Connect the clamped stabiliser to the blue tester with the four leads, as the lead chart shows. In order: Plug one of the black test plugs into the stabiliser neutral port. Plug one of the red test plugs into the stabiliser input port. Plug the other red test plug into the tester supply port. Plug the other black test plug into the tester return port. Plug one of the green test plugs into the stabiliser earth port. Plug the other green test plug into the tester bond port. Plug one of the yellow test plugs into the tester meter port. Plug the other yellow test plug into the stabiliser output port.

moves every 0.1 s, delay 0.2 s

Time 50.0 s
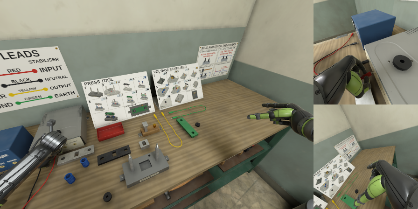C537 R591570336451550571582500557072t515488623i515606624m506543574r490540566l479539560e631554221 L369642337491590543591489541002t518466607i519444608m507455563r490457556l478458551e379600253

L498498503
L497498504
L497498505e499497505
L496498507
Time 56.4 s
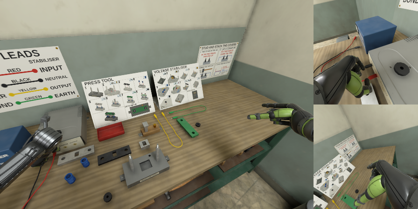C537 R591570336451550571582500557072t515488623i515606624m506543574r490540566l479539560e631554221 L370632333490589545590489541015t518473606i516429609m506457574r490460566l479461559e375595250

L485449487511494508500i500501499
L479455486511493507500
L474463484511493507500
L467475481509494507500
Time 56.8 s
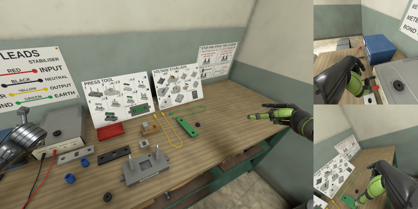C537 R591570336451550571582500557072t515488623i515606624m506543574r490540566l479539560e631554221 L365610327478580556588491546013t518472606i517433608m506457574r490460566l478461559e370587244

L460487478507494506500e505511470
L454494474505494506500e508513468
L451498473504494505500e510513471
L450500473502494504500e509510475
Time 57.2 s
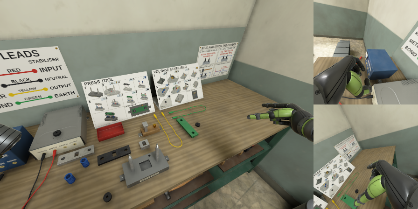C537 R591570336451550571582500557072t515488623i515606624m506543574r490540566l479539560e631554221 L351598319466569564585492553013t518472606i517433608m506457574r490460566l478461559e371590233

L450500473500494502500e507506481
L452502474498494500500e504502487
L453505476496494499500e501499492
L458513479494495498500e499498497
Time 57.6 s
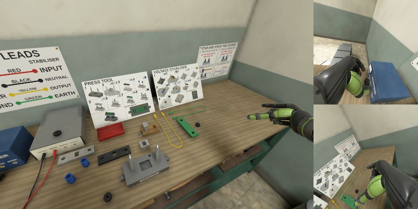C537 R591570336451550571582500557072t515488623i515606624m506543574r490540566l479539560e631554221 L329598308458565563580495560013t518472606i517433608m506457574r490460566l478461559e375594222

L465524483493495496500e498497501
L473537488492495494500e497497505
L479546491490495493500e497497508
L483549493490495493500e496498512
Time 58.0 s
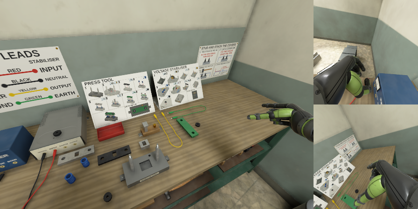C537 R591570336451550571582500557072t515488623i515606624m506543574r490540566l479539560e631554221 L310604298456572554575497566013t518472606i517433608m506457574r490460566l478461559e375593220

L486547495491496493500e496498515
L488540497492498493500e496497515
L491530499494499495500
L494518500497499497500
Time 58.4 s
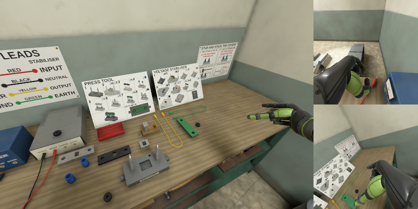C537 R591570336451550571582500557072t515488623i515606624m506543574r490540566l479539560e631554221 L302625294461583540570499571013t518472606i517433608m506457574r490460566l478461559e373592225

L496509501
L499503502499500500500
L500501501
L500500500500500500500
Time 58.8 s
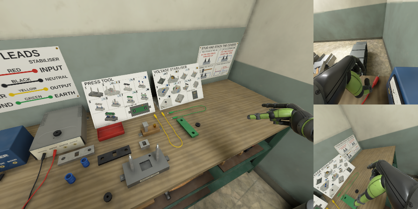C537 R591570336451550571582500557072t515488623i515606624m506543574r490540566l479539560e631554221 L298635294465587534569500572013t518472606i517433608m506457574r490460566l478461559e372592230

hold
hold
hold
L499503503t500503500i500498500
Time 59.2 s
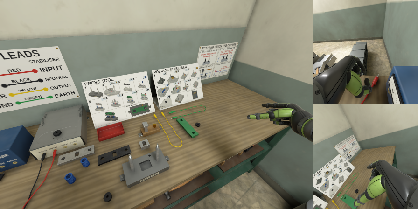C537 R591570336451550571582500557072t515488623i515606624m506543574r490540566l479539560e631554221 L298636295465587534569500572013t518472606i517433608m506457574r490460566l478461559e372592231

L497508506
L494514511
L492518514
L492518513
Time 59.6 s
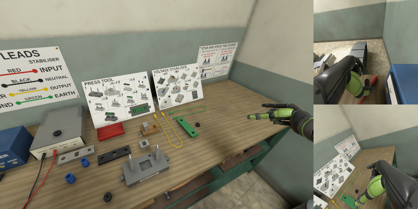C537 R591570336451550571582500557072t515488623i515606624m506543574r490540566l479539560e631554221 L297639296465587534569500572016t518475606i517431608m506457574r490460566l478461559e372592233

L495515509500501500500
L498512505
L500509501500500500500
L501506499
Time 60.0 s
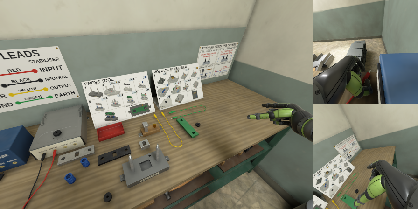C537 R591570336451550571582500557072t515488623i515606624m506543574r490540566l479539560e631554221 L294647301465587534570500572016t518475606i517431608m506457574r490460566l478461559e373594241

L501504499
hold
Lt499501500
hold
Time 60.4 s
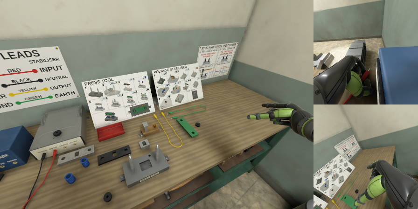C537 R591570336451550571582500557072t515488623i515606624m506543574r490540566l479539560e631554221 L294649302465587534570500572016t518475606i517431607m506457574r490460566l478461559e374595243

Li499499501
Lt499496501i500504501
hold
Lt500496500i501505500
Lt500497500i501505500
Li501505500
Lt499498500i500505500
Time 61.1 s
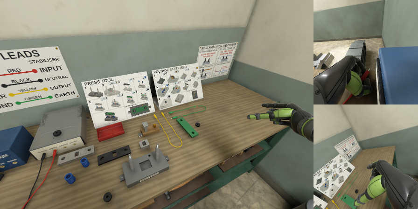C537 R591570336451550571582500557072t515488623i515606624m506543574r490540566l479539560e631554221 L293649302465587534569500572012t518472606i518435608m506457574r490460566l478461559e374595243

Lt499497500i500505500
Lt499496500i500505500
Lt500499499i500502499
Lt500496498i501504497m500500498r500499498l501500498
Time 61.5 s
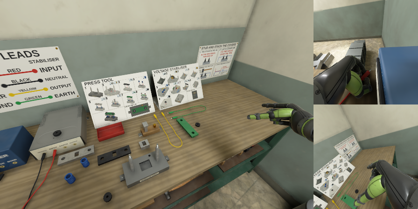C537 R591570336451550571582500557072t515488623i515606624m506543574r490540566l479539560e631554221 L293649302465587534570500572006t518470606i518440608m506457574r490460566l478461559e374595243

Lt501492496i502507495m500500497r500500497
Lt501491496i502508495m500500497l501500497
Lt501491497i502510496m500500497r500500497
Lm500500497r500500497l501500498
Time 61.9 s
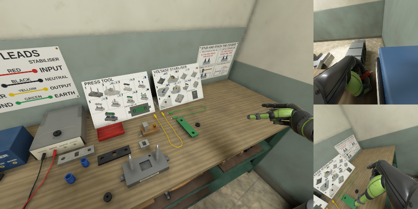C537 R591570336451550571582500557072t515488623i515606624m506543574r490540566l479539560e631554221 L294649301465587534569500572002t518467605i519443607m506457572r490460564l479460558e374595243

Li500509496m500500497r500500497l500500498
Li500510494m500500497r500500497l500500498
Lt501492496m500500497l500500498
Lm500500497r500499497l500499498
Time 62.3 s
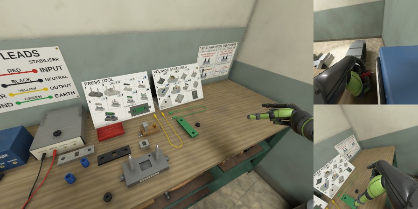C537 R591570336451550571582500557072t515488623i515606624m506543574r490540566l479539560e631554221 L294649301465587534569500572001t518465605i520443608m506457568r490460561l479460555e374595243

Lm500500497l500499498
hold
Lm500499499r500499499l500499499
hold
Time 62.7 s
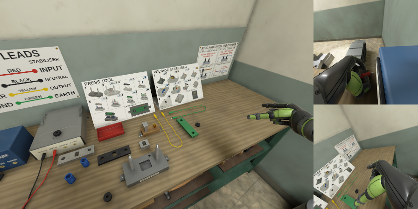C537 R591570336451550571582500557072t515488623i515606624m506543574r490540566l479539560e631554221 L294649301465587534569500572000t518465605i521443608m506457564r490459558l478459552e374595243

hold
Lm500499499r500499499
L501500499
L503499498
L506498497500501500500
L509497496500505500500e497496482
L512496494500509500500t501495498i499508495r499499499l500500499
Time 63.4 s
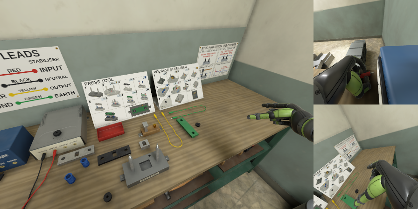C537 R591570336451550571582500557072t515488623i515606624m506543574r490540566l479539560e631554221 L295649301465588534570500572001t518465605i521443608m506455562r490458556l478459551e374595242

L514496492500514500500t502498500i499505497
L514497490501518499500
L512497491501516500500t501498499
L509498492500511500500t500496498
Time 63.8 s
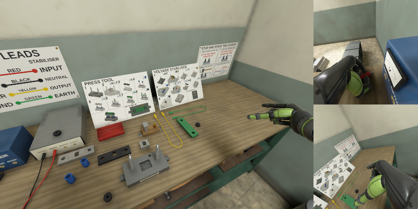C537 R591570336451550571582500557072t515488623i515606624m506543574r490540566l479539560e631554221 L300649299472588539581500559002t519466606i519443608m506455562r490457555l478458551e373594232

L505499495500506500500t500497498
L502500498
L501500499
hold
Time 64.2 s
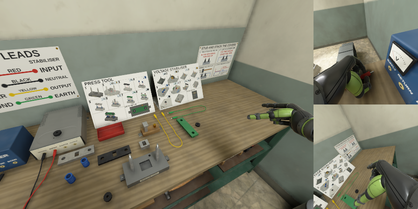C537 R591570336451550571582500557072t515488623i515606624m506543574r490540566l479539560e631554221 L304648296478588543588499547002t519466606i519443608m506455562r489457555l478458550e374593222

hold
hold
L501495500501501496500
L501492500503503491500
L502487499506506485500
